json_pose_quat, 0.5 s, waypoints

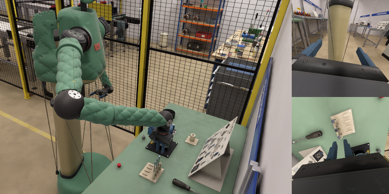R 649 -454 176, -1 0 -100, -91 42 0, 21. L -27 353 -4, -38 -92 3, -92 37 -10, 110. Base. Camera 656 -1449 1036, -10 88 -47, 99 15 7
{"right": {"position": [0.649, -0.454, 0.176], "rotation": [0.003, 0.537, -0.844, -0.001], "gripper": 0.021}, "left": {"position": [-0.027, 0.353, -0.004], "rotation": [0.576, 0.356, -0.596, 0.431], "gripper": 0.110}, "base": [0.000, 0.000, 0.000]}

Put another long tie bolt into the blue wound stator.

{"right": {"position": [0.652, -0.462, 0.170], "rotation": [0.003, 0.577, -0.817, -0.001]}, "left": {"position": [-0.027, 0.353, -0.003], "rotation": [0.576, 0.356, -0.596, 0.432]}}
